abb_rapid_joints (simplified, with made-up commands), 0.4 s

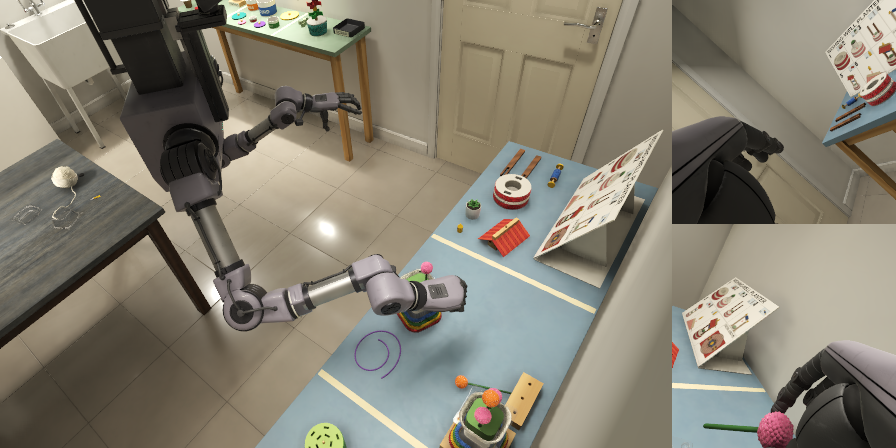R joints 8 44 94 49 -40 5, 590 -491 199, 40 14 -90, 91 -3 40, 15, tips 15 25 124, 22 65 126, 5 45 62, -12 42 56, -28 40 51. L joints -15 10 136 0 -55 0, 450 307 220, 49 12 -87, -87 12 -47, 96, tips 15 22 118, 27 -115 120, 5 -117 119, -17 -116 115, -42 -112 96. Torso joints 514. Base. Camera 330 -1066 1151, 1 68 -73, 98 -15 -13
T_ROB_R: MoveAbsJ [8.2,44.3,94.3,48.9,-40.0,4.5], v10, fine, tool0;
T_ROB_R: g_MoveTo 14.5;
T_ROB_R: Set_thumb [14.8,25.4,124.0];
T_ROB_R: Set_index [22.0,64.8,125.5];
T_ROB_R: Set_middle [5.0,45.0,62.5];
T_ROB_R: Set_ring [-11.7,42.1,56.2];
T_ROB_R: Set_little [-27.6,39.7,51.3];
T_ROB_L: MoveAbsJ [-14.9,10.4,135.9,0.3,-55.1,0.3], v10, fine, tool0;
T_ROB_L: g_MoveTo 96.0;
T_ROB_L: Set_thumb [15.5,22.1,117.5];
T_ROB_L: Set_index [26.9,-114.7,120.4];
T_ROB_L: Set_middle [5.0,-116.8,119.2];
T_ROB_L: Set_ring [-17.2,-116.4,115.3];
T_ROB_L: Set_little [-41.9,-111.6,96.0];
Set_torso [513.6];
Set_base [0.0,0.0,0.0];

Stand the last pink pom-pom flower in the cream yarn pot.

T_ROB_R: MoveAbsJ [5.7,48.5,103.4,46.3,-42.4,-4.3], v150, fine, tool0;
T_ROB_R: g_MoveTo 0.0;
T_ROB_R: Set_thumb [16.4,36.6,121.3];
T_ROB_R: Set_index [21.1,54.5,122.5];
T_ROB_R: Set_middle [5.0,44.5,62.8];
T_ROB_R: Set_ring [-11.5,41.4,56.7];
T_ROB_R: Set_little [-27.3,39.1,51.6];
T_ROB_L: MoveAbsJ [-14.9,10.3,135.9,0.3,-55.1,0.2], v10, fine, tool0;
T_ROB_L: Set_thumb [15.2,23.3,117.7];
T_ROB_L: Set_index [27.0,-118.2,117.4];
T_ROB_L: Set_middle [5.0,-116.3,119.8];
T_ROB_L: Set_ring [-17.2,-115.7,116.0];
T_ROB_L: Set_little [-42.2,-111.5,96.5];
Set_base [0.1,0.1,0.0];
